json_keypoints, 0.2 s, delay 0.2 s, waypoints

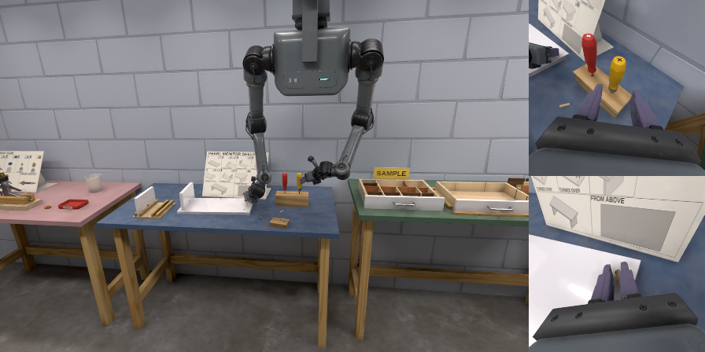R -156 -373 36, -70 -46 -54, -55 84 0, 16. L -139 -28 173, -67 -52 -53, -61 79 1, 50. Base. Camera 1477 96 748, -92 -21 -32, -21 98 -4
{"right": {"points": [-71.4, -318.0, 101.3, -145.7, -388.5, 36.2, -165.7, -358.1, 36.3]}, "left": {"points": [-58.0, 34.2, 236.3, -160.3, -0.3, 173.3, -117.2, -55.7, 172.6]}, "base": [0.0, 0.0, 0.000]}

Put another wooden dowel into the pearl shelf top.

{"right": {"points": [-70.1, -318.6, 110.5, -144.8, -388.6, 45.2, -164.6, -358.1, 45.3]}, "left": {"points": [-57.4, 34.7, 235.4, -160.3, 0.3, 173.2, -117.6, -55.4, 172.9]}, "base": [-0.1, -0.1, 0.000]}
